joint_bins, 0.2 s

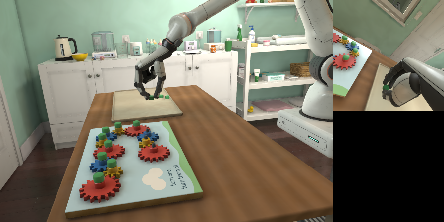R joints 20 18 99 1 30 -22, 694 -198 97, 0 -1 -100, 97 -23 0, 14, tips 22 47 176, 34 82 178, 9 82 177, -14 60 79, -31 60 72. Torso joints 358. Base. Camera 797 786 348, -15 -94 -31, -98 18 -5

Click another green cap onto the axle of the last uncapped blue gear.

112 126 130 120 129 138 1 128 128 128 128 128 128 128 128 128 128 128 128 128 128 128 128 128 128 128
